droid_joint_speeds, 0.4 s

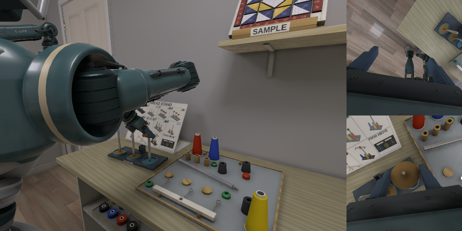R joints 98 27 -113 112 -125 94 128, 492 -163 959, 53 -41 -74, -62 -78 -1, 64. L joints 136 41 -118 72 -60 104 -154, 494 308 1230, 0 0 -100, 0 -100 0, 110. Torso joints 411. Base. Camera -224 -430 1217, 96 20 -22, 20 -98 -1

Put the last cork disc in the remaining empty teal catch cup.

[-0.42, -0.13, -0.21, -0.28, -0.40, -0.21, 0.19, 0.46, 0.00, 0.00, 0.00, 0.01, 0.00, 0.00, 0.00, 0.00, 0.001, 0.000, 0.000, 0.000]
